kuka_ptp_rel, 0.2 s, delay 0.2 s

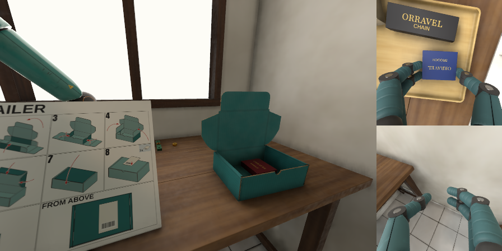R joints 46 63 -32 114 -146 69 -37, 589 -286 177, 78 0 -63, 1 -100 1, 30, tips 0 -24 145, 12 23 147, -12 23 147. L joints 83 115 -123 101 -60 29 -126, 279 598 28, 25 -7 -97, -25 -97 0, 61, tips 0 39 145, 12 -39 146, -12 -39 146. Torso joints 478. Base. Head 46 14. Camera 173 67 282, 68 69 -24, 72 -70 0

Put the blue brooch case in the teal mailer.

R: PTP_REL {A1 0.04, A2 -0.04, A3 -0.03, A4 -0.06, A5 0.00, A6 0.00, A7 -0.02}
L: PTP_REL {A1 0.57, A2 2.58, A3 3.48, A4 1.18, A5 -2.21, A6 4.24, A7 2.02}
L: GRIP(44.3)
L: SET_thumb({thumb_x 0.0, thumb_y -3.0, thumb_z -0.1})
L: SET_index({index_x 0.0, index_y 3.7, index_z -0.1})
L: SET_middle({middle_x 0.0, middle_y 4.7, middle_z -0.1})
